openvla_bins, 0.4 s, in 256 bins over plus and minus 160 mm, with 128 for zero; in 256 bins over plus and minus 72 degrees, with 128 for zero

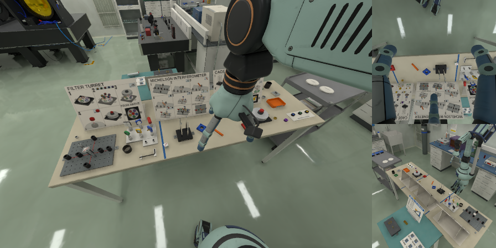R 102 18 363, 0 63 78, -95 -25 20, 142, tips 0 -82 147, 71 41 147, -71 41 147. Base. Camera 699, 0 -63 -78

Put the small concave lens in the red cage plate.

130 123 147 128 133 134 223 128 138 128 120 123 128 136 123 128 128 128 128
